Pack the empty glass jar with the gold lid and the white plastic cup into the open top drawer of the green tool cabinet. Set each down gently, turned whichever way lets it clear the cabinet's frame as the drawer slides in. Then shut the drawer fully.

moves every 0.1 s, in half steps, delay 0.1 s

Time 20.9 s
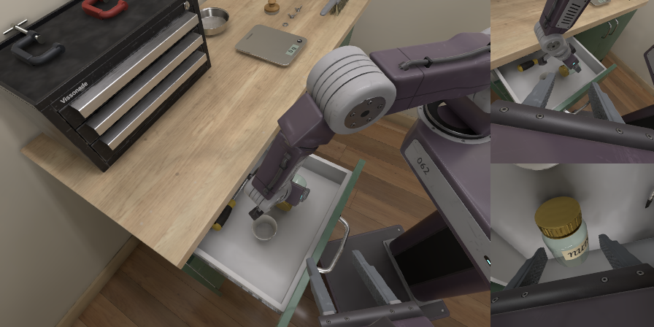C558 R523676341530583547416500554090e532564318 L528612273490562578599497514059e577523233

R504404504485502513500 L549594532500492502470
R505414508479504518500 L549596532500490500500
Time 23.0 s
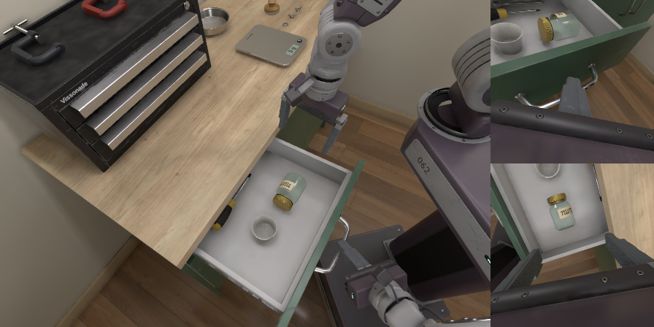C558 R528633349492600500421493560110e570513343 L550673295477560576596500530000e548571241

hold
hold
L492500505
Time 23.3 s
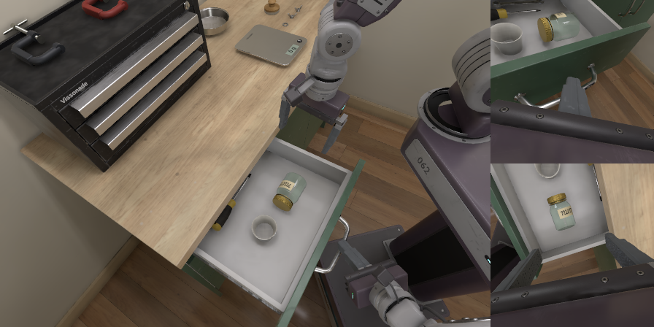C558 R528633349492600500421493560110e570513343 L550673295476560576596500530000e548571241

L481500512500498502500
L477500514
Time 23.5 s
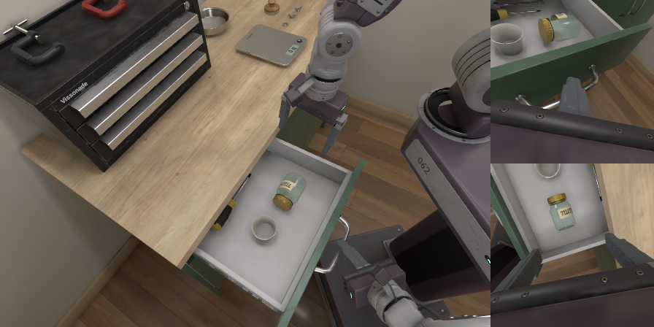C558 R528633349492600500421493560110e570513343 L548673295476560576595500530000e548571241

L475500514500498500500
L471498518502496500500
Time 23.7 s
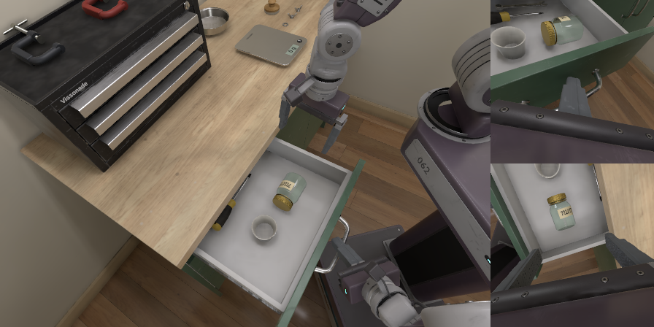C558 R528633349492600500421493560110e570513343 L546673297476560576595500530000e548571244

L466498523502494502500
L454498528502492502500
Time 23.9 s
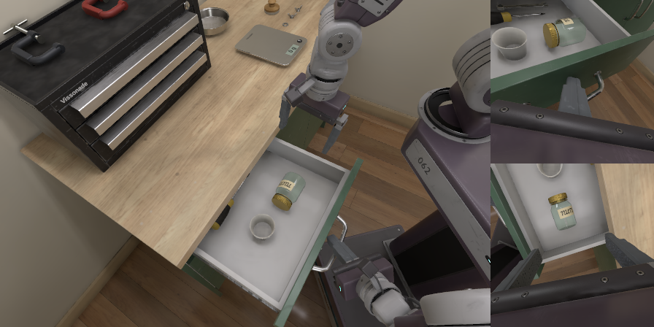C558 R528633348492600500421493560110e570513343 L543673299475560576595500532000e548570246

L445498533502490502500
L435498539504488504500
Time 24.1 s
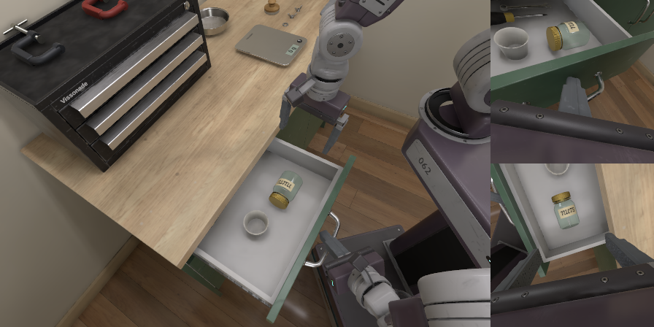C558 R528633349492600500421493560110e570513343 L538673302472559576594500535000e548570250

L429498542504486504500
L425498544504486502500
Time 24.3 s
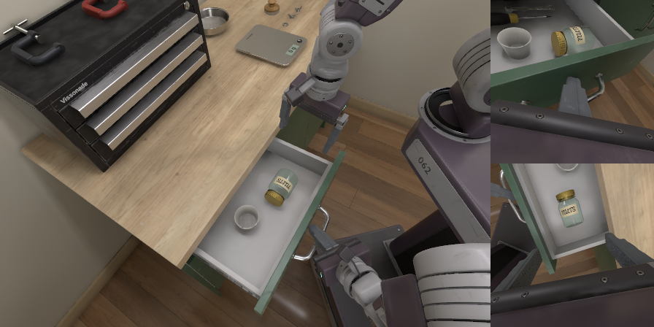C558 R528633349492600500421493560110e570513343 L531673307468558575592500539000e548570254

L422498547506486501500
L420498547506484503500
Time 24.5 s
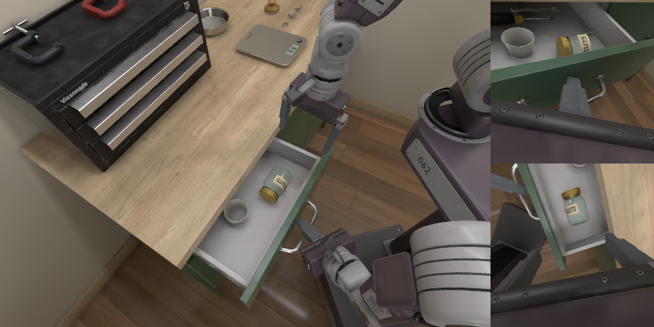C558 R528633349492600500421493560110e570513343 L523673312465557574590500543000e549571259

L422498547504484504500
L421498545504486504500
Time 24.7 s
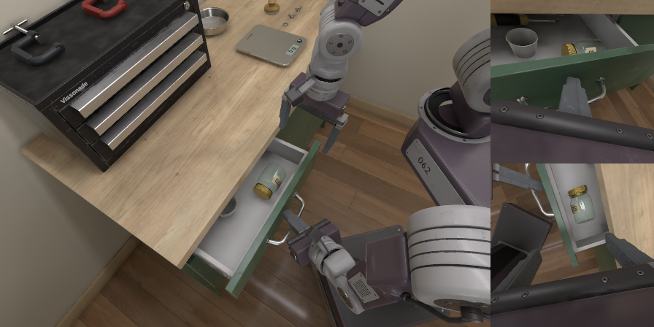C558 R528633349492600500421493560110e570513343 L515673317460555573588500548000e550573264

L421498545504486504500
L427498542504486504500
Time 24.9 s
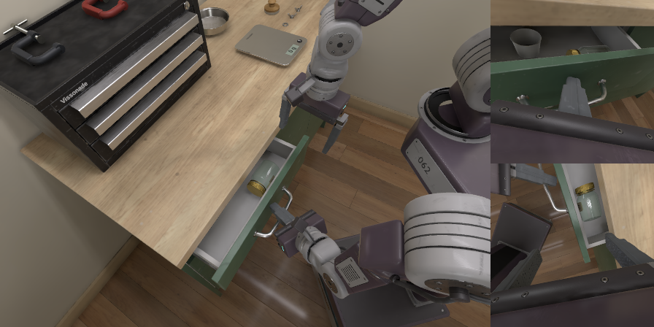C558 R528633349492600500421493560110e570513343 L507673322456553572585500552000e550574268

L431498540504486504500
L439498535504488502500
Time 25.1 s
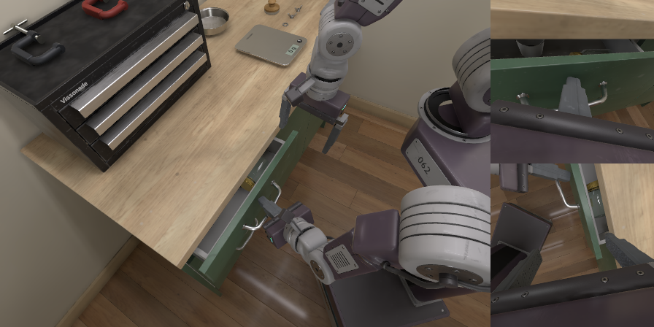C558 R528633349492600500421493560110e570513343 L499673327452552571583500556000e551577271

L444498531502490502500
L452498526
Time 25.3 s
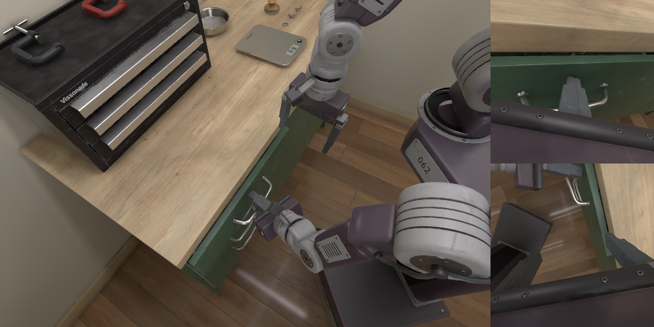C558 R528633349492600500421493560110e570513343 L492673331449550569580500560000e552580273

L458498524
L465498519
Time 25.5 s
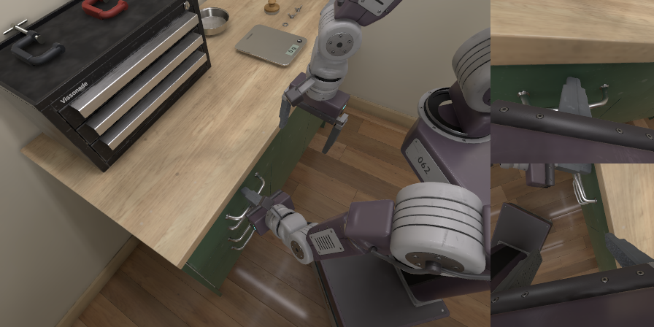C558 R528633349492600500421493560110e570513343 L487673334447550569579500561000e553583275

L471498516
L479498512
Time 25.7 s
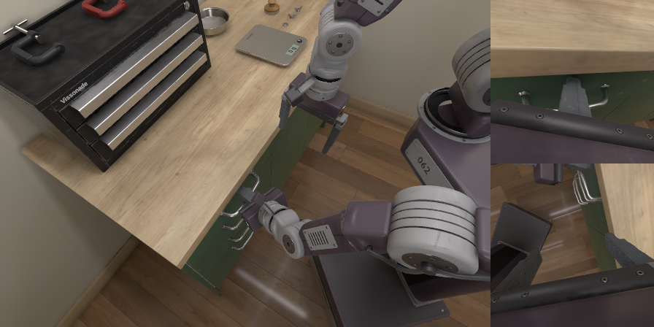C558 R528633349492600500421493560110e570513343 L484673336447550569579500561000e553586275

L487500509
L494498504
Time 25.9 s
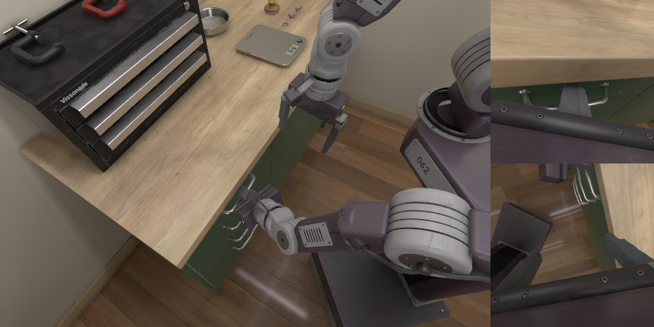C558 R527633349492600500421494560110e570513343 L481673338447550569579500561000e553588275

hold
hold
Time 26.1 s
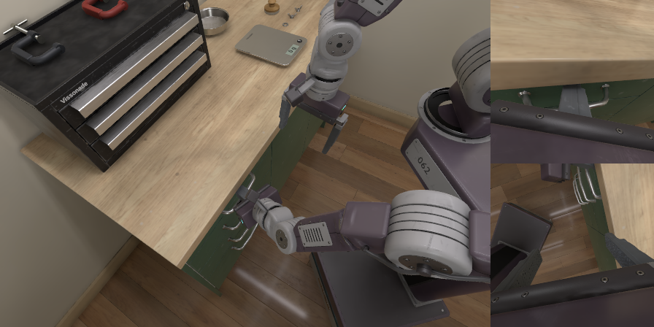C558 R528633349492600500421493560110e570513343 L481673338447550569579500561000e554589275

hold
L521490484
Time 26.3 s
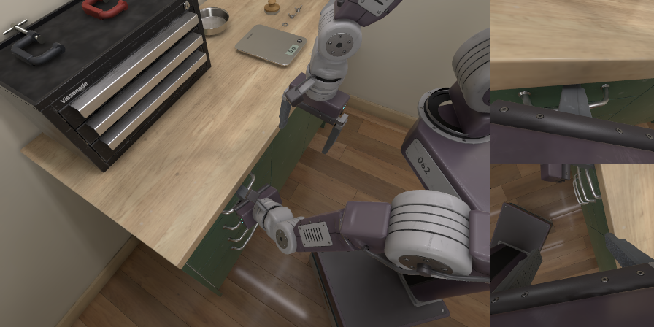C558 R528633349492600500421493560110e570513343 L481673338447550568579500561000e554589275

L543480462500500500540
L558468445500500500540
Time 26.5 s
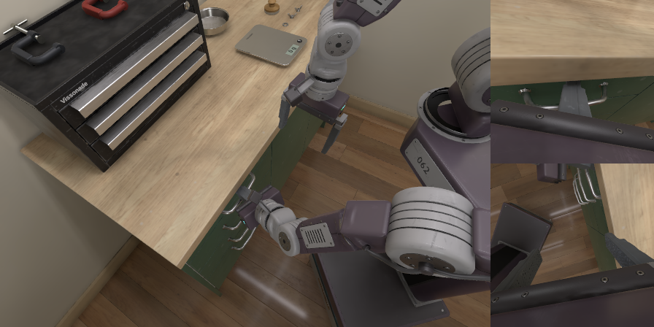C558 R527633349492600500421494560110e570513343 L484672336447550568579500561000e553587275

L563458437500500500540
L557454439500500500540
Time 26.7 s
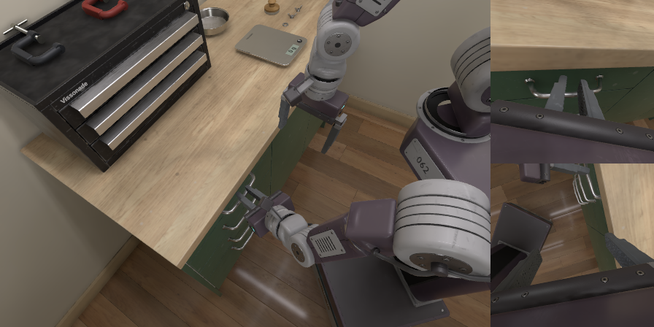C558 R527633349492600500421494560110e570513343 L490668330447550568579500561036e552579274

L546456446500500500540
R502498500 L535464459500502500540
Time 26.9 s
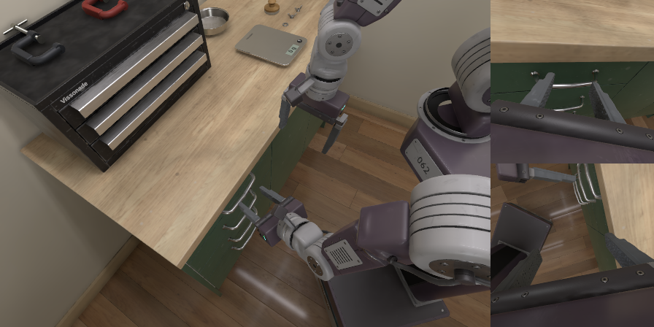C558 R528633349492600500421494560110e570513343 L495664323446550568579501562076e552571271

L526474472500502500530
L515486485
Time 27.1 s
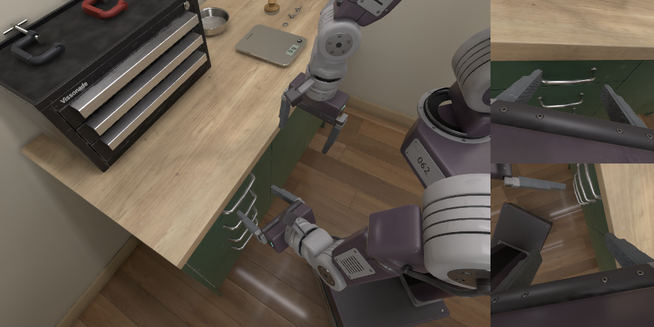C558 R528633349492600500421494560110e570513343 L498660319447550568579501561110e552566268

hold
hold
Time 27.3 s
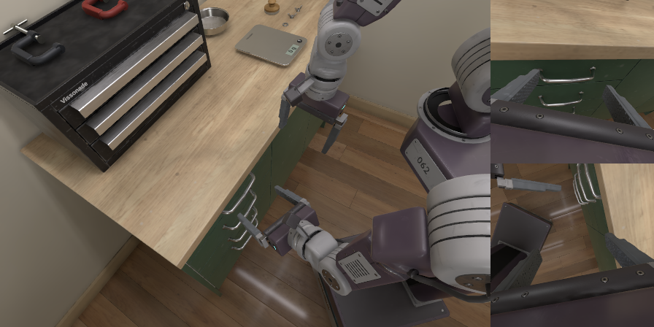C558 R528633349492600500421494560110e570513343 L499659318447550568579501561110e552564267

hold
hold
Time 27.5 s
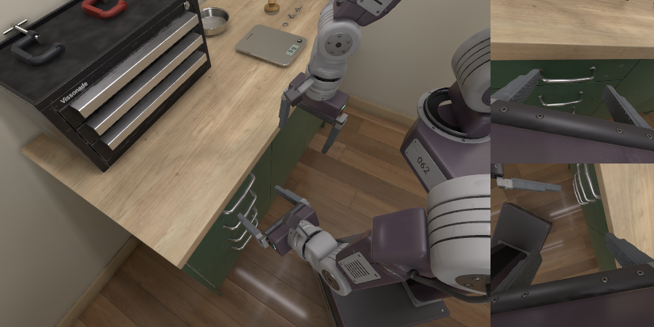C558 R528633349492600500421494560110e570513343 L499659318447550568579501561110e552564267

hold
hold
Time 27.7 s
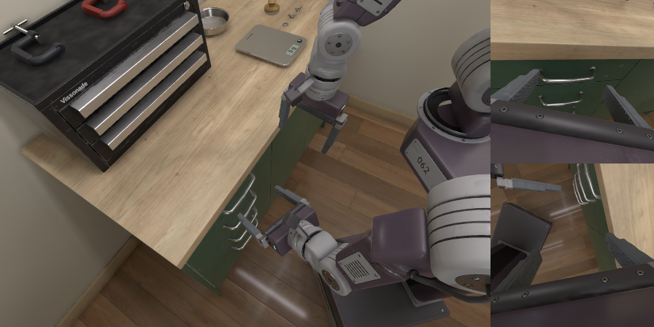C558 R528633349492600500421494560110e570513343 L499659318447550568579501561110e552564267

hold
hold
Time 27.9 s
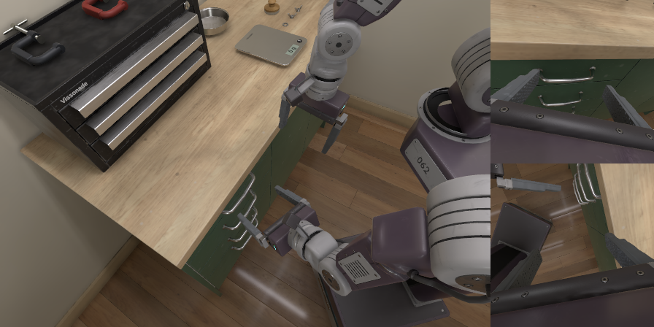C558 R528633349492600500421493560110e571513343 L499659318447550568579501561110e552564267

hold
hold
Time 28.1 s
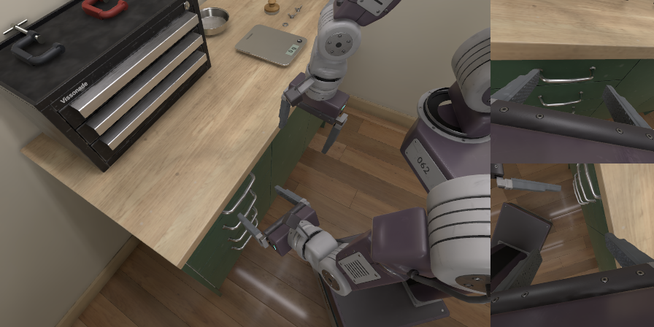C558 R528633349492600500421494560110e570513343 L499659318447550568579501561110e552564267

hold
hold
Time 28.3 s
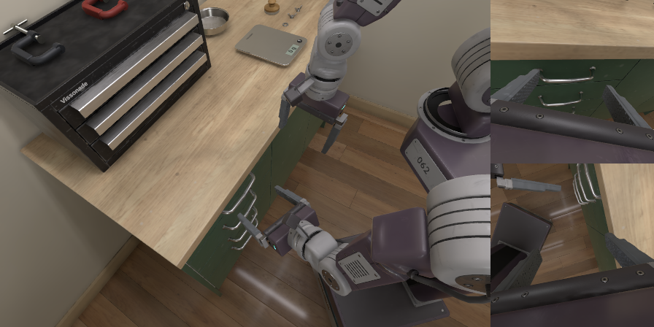C558 R528633349492600500421494560110e570513343 L499659318447550568579501561110e552564267

hold
hold
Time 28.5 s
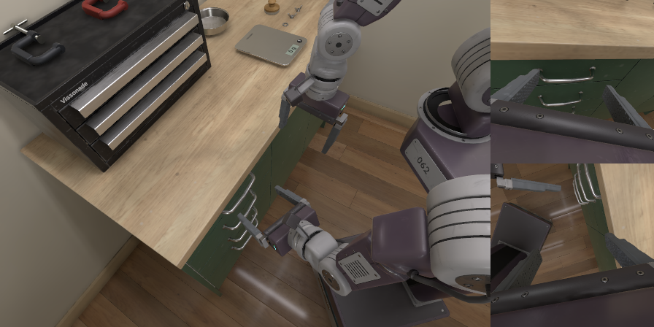C558 R528633349492600500421494560110e570513343 L499659318447550568579501561110e552564267

hold
hold
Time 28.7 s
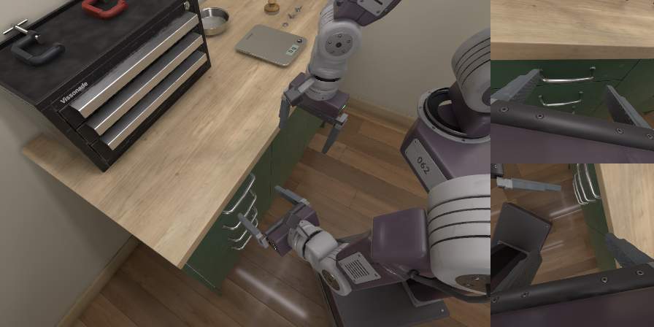C558 R528633349492600500421493560110e571513343 L499659318447550568579501561110e552564267

done
